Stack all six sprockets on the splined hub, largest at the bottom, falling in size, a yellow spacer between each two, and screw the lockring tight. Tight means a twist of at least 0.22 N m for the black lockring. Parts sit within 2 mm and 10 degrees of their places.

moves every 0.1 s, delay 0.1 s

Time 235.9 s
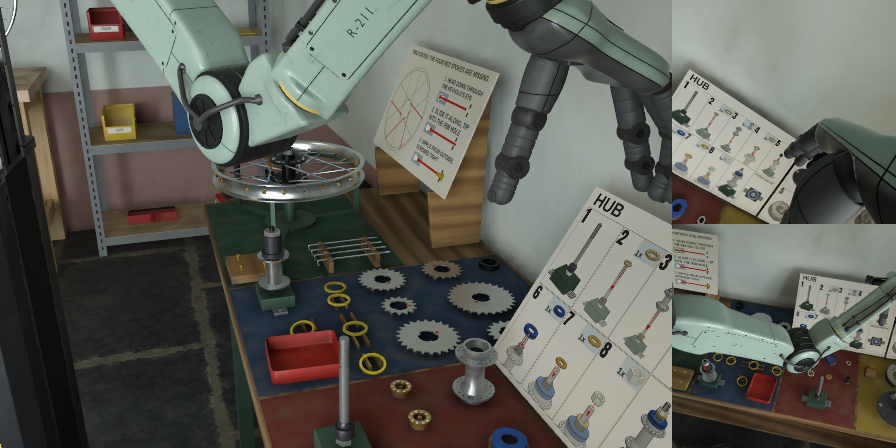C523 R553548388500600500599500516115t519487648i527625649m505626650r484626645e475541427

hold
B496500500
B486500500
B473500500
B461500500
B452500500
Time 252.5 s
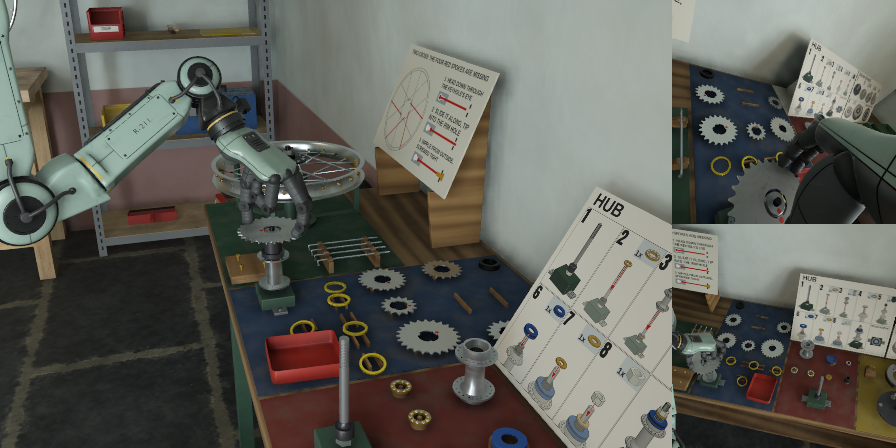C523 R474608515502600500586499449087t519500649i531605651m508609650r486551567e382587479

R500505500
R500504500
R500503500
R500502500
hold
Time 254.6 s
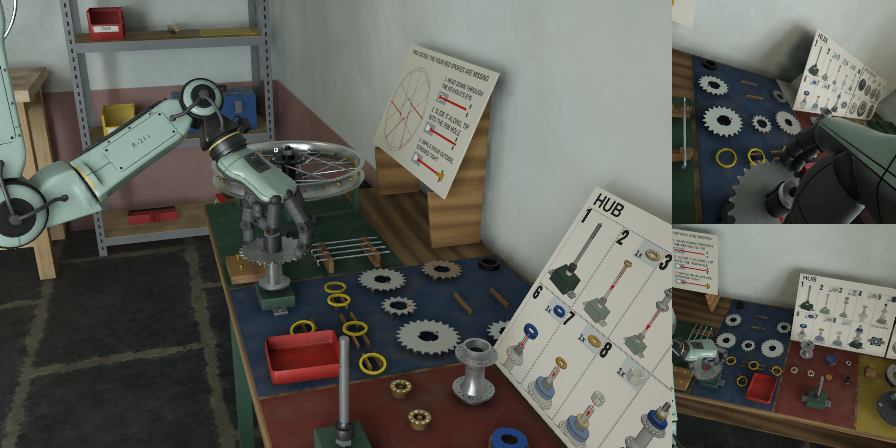C523 R474617515502600500586499449100t520497649i531617651m508616650r487550575e380587477

Rm500503500r500498504
hold
hold
R500499500
R500497500
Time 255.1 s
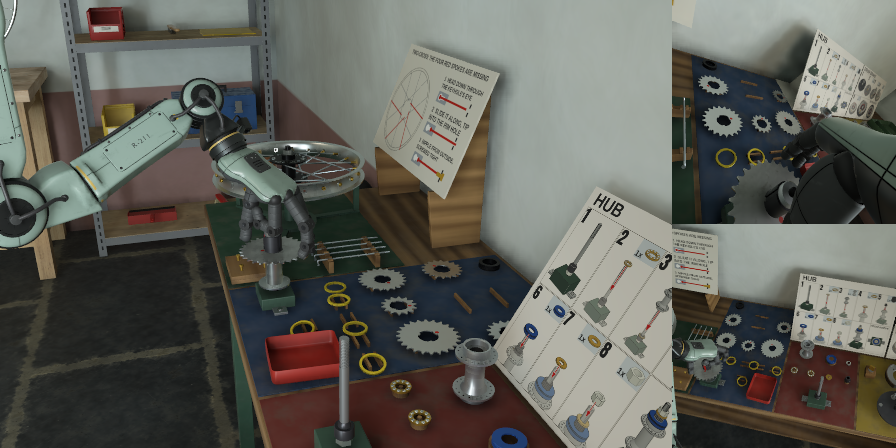C523 R473617515502600500586499449109t519492649i531620650m508621650r487548580e380587477

R500494500
R500492500
R500494500
hold
hold
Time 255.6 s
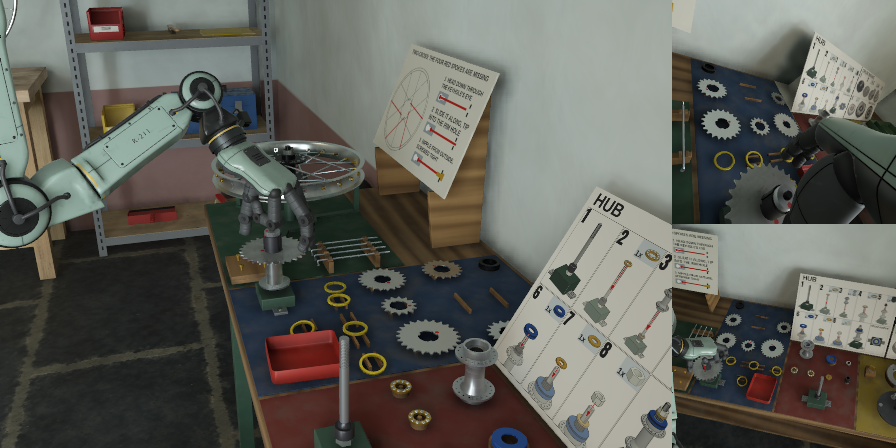C523 R474614515502600500586499449110t519492649i531620650m508621650r487548580e380587478

hold
R501487499t500504500i500498499m500497499
R503474497500499500500t500508500i500495499m500494499
R512468490500495500500t500510500i500492499m500491500
R523472481500491500500t500511500i500491500m500490501
R531488474500487501500t500511500i500490500m500489500
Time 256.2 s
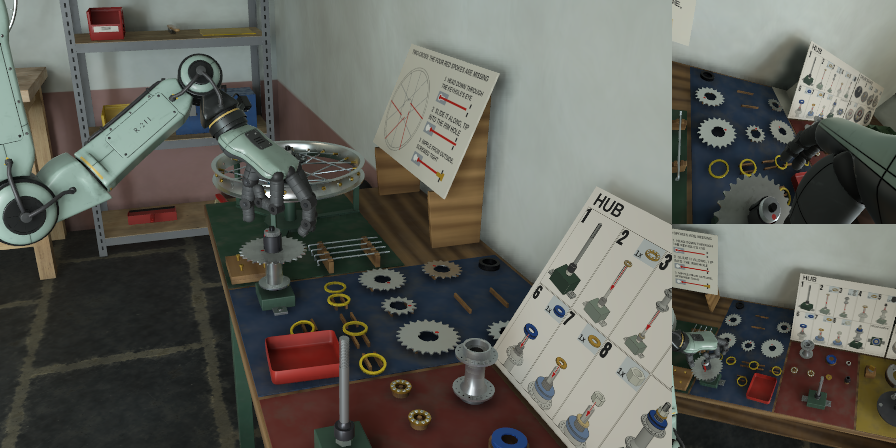C523 R476605513502600500587498452096t520499649i531614650m508615649r487548580e383587480

R536507470500485500500t500511500i500490500m500489500
R537521469500485500500t500511500i500489500m500489500
R535530470499486499500t500510500i500489500m500489500
R532536473499487499500t500509500i500489500m500489500
R529539475500488499500i500496500m500497499r500500499
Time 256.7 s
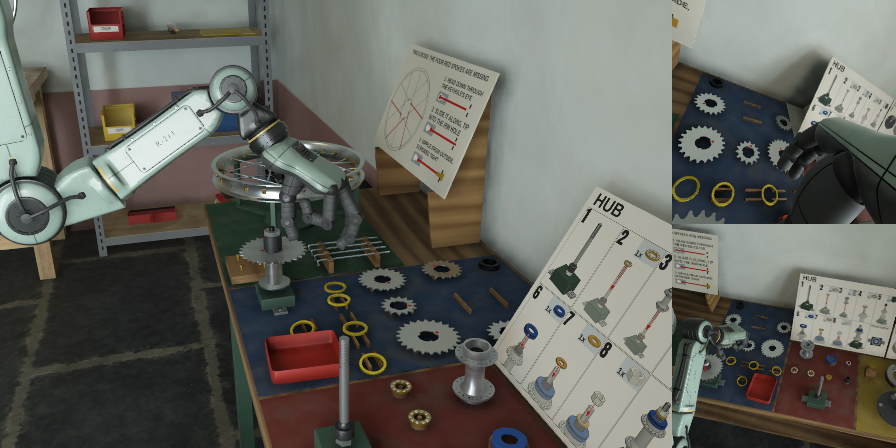C523 R494609498500600500597500477063t520516649i531598650m508598650r487548580e388587480

R525539478500490498500t500497500m500499500r500501500
R520537483500492498500t500499500i500498500m500498500
R513532489500495499500i500499500m500500501
R507526494500497499500t501516498i499493499m500494499r500500498
R502515498t500501500i500499500m500499500r500499500
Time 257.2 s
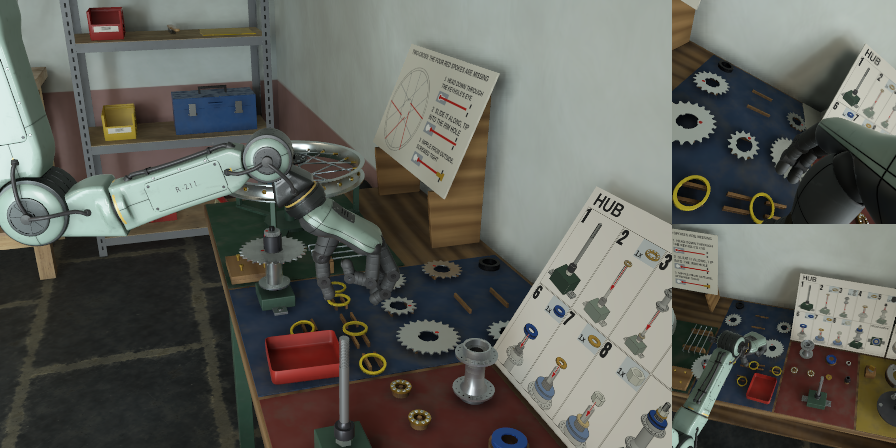C523 R507629487500600500600500494054t519519649i531592650m508592650r487549580e392586479

R500506500t500501500m500499500
Rt499495501r500500501
hold
hold
R500505500
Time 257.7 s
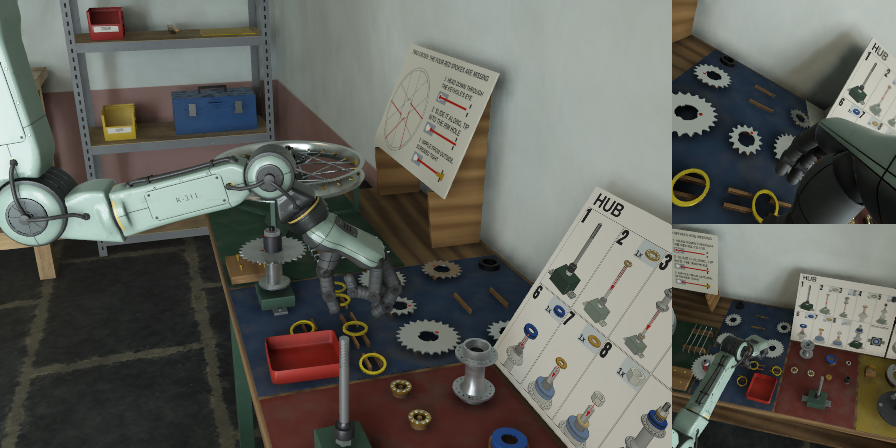C523 R508633486501600500600499495049t519522649i531590650m508590650r487548580e392586478

R500510500
R499512500
R499512500499500500500
R500512500
R500512500
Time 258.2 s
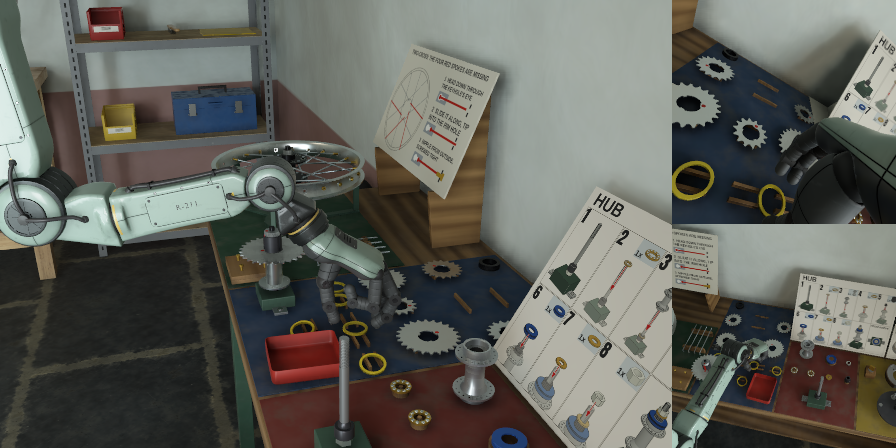C523 R508638486501600500600499495049t519522649i531590650m508590650r487549580e391586479

R500508500
R500505500
R500503500
R500502500
hold
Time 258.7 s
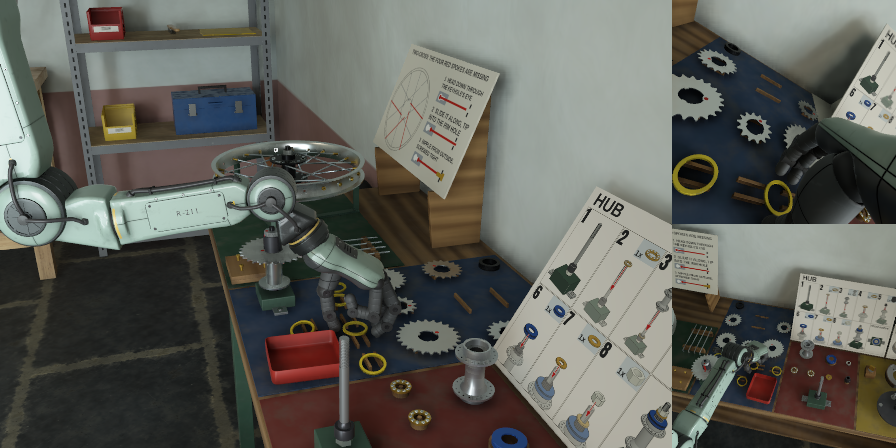C523 R508642486501600499600499495049t519522649i531590650m508590650r487549580e391586479

R500501500
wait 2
Rt500505500i500497500m500497500
Rt500506500i500496500m500495500
Rt500506500i500496500m500495500
Rt500506499i500496500m500495500
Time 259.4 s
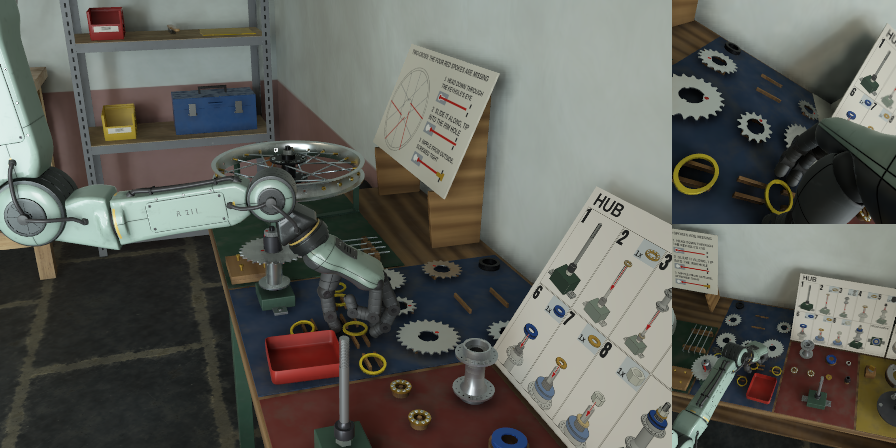C523 R508642486500600500600500495043t519525649i531587650m508587650r487549580e391586479

Rt500506499i500496500m500495500
Rt500505500i500496500m500495500
Rt501500500i500496500m500495500
Rt500499500i500496500m500501500
Rt500503499i500499500m500499499
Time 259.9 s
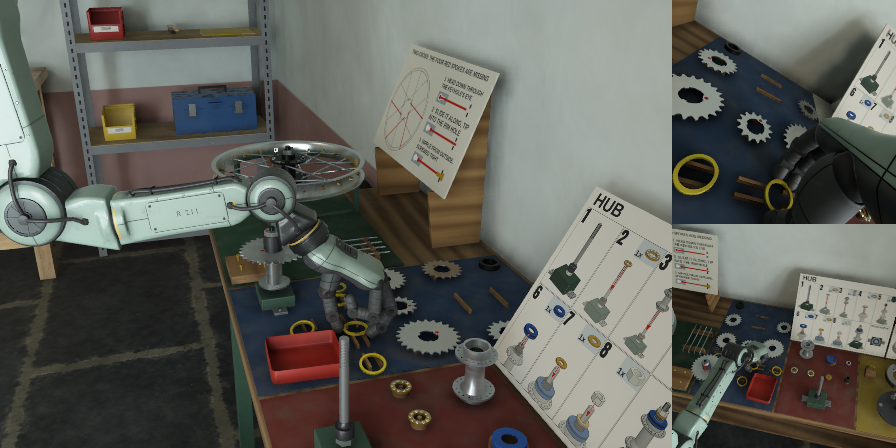C523 R508642486501600499600499495035t519527649i531582650m508581650r487549580e391586479

Rt500508499m500497499r500500498
Rt501509499i500499500m500496499r500500496
Ri499498499
R500500500t501508499i499497499m500496499r500500496
R500499500r500500497
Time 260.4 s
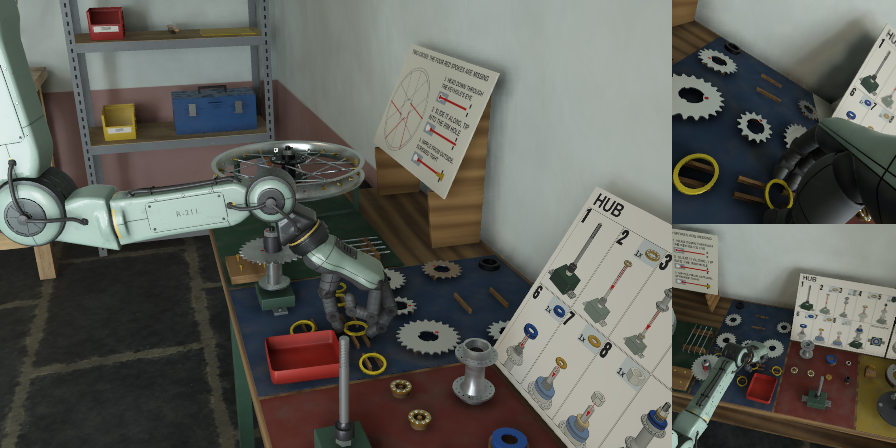C523 R508642486501600499600499495034t520529649i531582650m508581650r487549576e391586479

R500497500r500500497
R500496500t500507498r500501497
R500494500
R500492500r500501497
R500489500
